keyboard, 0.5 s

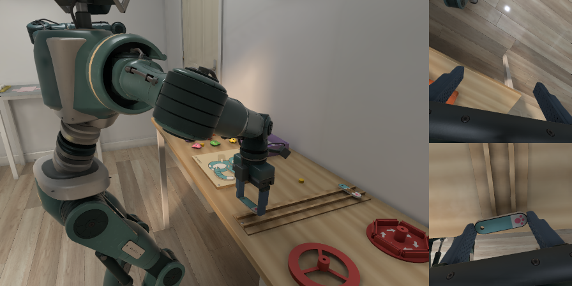R 97 412 622, -1 100 1, 51 1 -86, 80. L -428 202 1339, 0 100 0, -64 0 77, 110. Base. Camera 469, 0 37 93, 100 -1 0

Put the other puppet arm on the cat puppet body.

R> a9 r21 w49 q21 x4
